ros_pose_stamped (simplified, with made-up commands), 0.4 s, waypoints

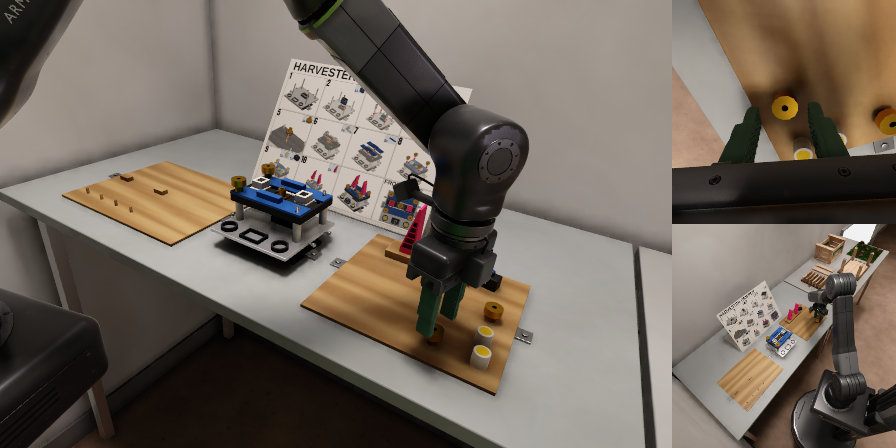R 336 -494 45, 0 0 -100, 88 -48 0, 42. Base. Camera -116 -477 399, 85 24 -47, 31 -95 7
pose: {position: {x: 0.3362, y: -0.4939, z: 0.0446}, orientation: {x: -0.861, y: -0.509, z: -0.001, w: 0.001}}
gripper: {position: 0.0424}
base: {forward: 0.0000, left: 0.0000, turn_left: 0.000}

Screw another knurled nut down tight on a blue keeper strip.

pose: {position: {x: 0.3376, y: -0.4933, z: 0.0234}, orientation: {x: -0.861, y: -0.509, z: -0.001, w: 0.001}}
base: {forward: 0.0001, left: 0.0000, turn_left: 0.000}
